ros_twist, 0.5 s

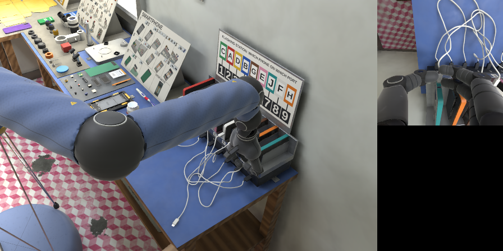R 749 -669 114, 21 11 -97, 1 99 12, 1, tips 0 -15 159, 15 6 160, -15 12 161. Base. Camera 107 -1206 1001, 45 60 -66, 81 -59 1

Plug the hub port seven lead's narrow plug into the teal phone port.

twist: {linear: {x: 0.001, y: 0.001, z: 0.001}, angular: {x: 0.00, y: 0.00, z: 0.00}}
gripper: {position: 0.000}
thumb: {thumb_x: 0.000, thumb_y: 0.000, thumb_z: 0.000}
index: {index_x: 0.000, index_y: 0.000, index_z: 0.000}
middle: {middle_x: 0.000, middle_y: 0.000, middle_z: 0.000}
cmd_vel: {linear: {x: 0.000, y: 0.000}, angular: {z: -0.002}}
